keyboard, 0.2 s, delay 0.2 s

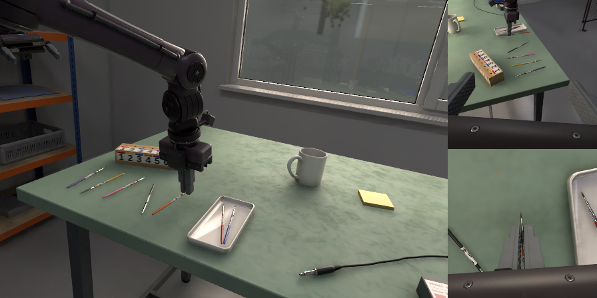R -56 336 641, 8 99 15, 89 0 -46, 4. L -562 105 961, 73 33 -60, -66 13 -74, 110. Camera 380, 3 34 94, 100 -9 0

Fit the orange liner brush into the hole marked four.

R> x4
